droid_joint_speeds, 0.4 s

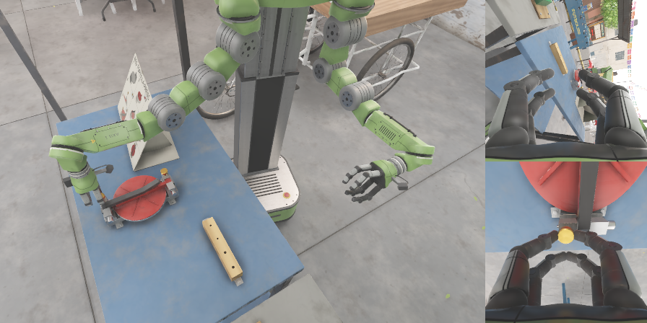R joints 65 54 5 44 136 123 57, 341 -764 898, 2 -7 -100, 97 25 0, 18, tips 19 -17 146, 18 17 146, -18 5 141, -18 -5 141. L joints 12 -5 78 22 113 -116 112, 576 57 1011, 15 -95 -28, -30 -31 90, 36, tips 18 26 147, 18 -26 147, -18 -26 147, -18 26 147. Torso joints 683. Base. Camera 949 -434 1768, -59 19 -79, 26 97 4

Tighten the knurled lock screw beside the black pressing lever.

[0.00, 0.01, -0.06, 0.07, -0.14, 0.10, 1.18, 0.98, 0.000, 0.000, 0.000, 0.000, 0.000, 0.000, 0.000, 0.000, 0.000, 0.000, 0.000, 0.000, 0.00, 0.00, 0.00, 0.00, 0.00, 0.00, 0.00, 0.71, 0.000, 0.000, 0.000, 0.000, 0.000, 0.000, 0.000, 0.000, 0.000, 0.000, 0.000, 0.000, 0.000, 0.000, 0.000, 0.000]
